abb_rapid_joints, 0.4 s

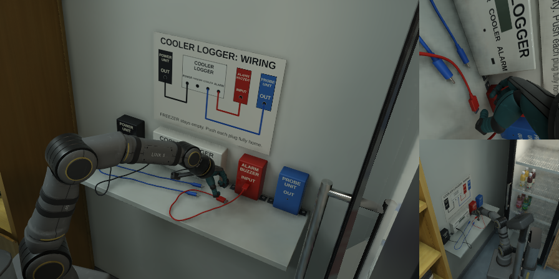R joints 49 12 9 101 -11 21 -29, 438 -353 33, -10 -46 -88, 97 -23 1, 17, tips 14 19 90, 14 60 91, 6 36 62. Torso joints 448. Base. Camera -459 -454 746, 85 15 -51, 21 -97 7
MoveAbsJ [48.9,12.2,8.5,101.5,-11.4,21.3,-28.7], vmax, fine, tool0;
g_MoveTo 17.2;
Set_thumb [13.7,18.6,90.5];
Set_index [13.8,60.5,91.1];
Set_middle [5.7,36.4,62.1];
Set_torso [447.9];
Set_base [0.0,0.0,0.0];

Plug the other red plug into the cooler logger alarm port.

MoveAbsJ [41.0,13.7,2.2,102.4,-24.7,20.8,-10.1], vmax, fine, tool0;
g_MoveTo 17.4;
Set_thumb [14.1,19.1,90.2];
Set_index [13.5,60.5,91.0];
Set_middle [5.7,36.3,62.1];
Set_base [0.1,0.0,0.0];
